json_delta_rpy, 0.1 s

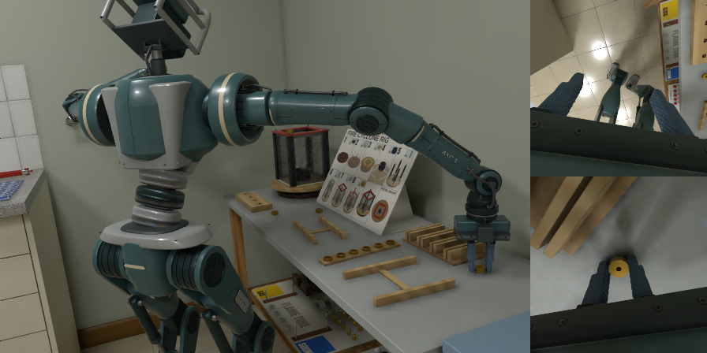R 151 -763 765, -1 0 -100, 21 -98 0, 25. L 359 266 1080, 0 0 -100, 30 -95 0, 91. Base. Camera -930 -754 1251, 87 43 -23, 42 -90 -8

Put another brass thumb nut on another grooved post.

{"right": {"position": {"x": -0.2, "y": 0.9, "z": 12.0}, "grip": 0.00}}
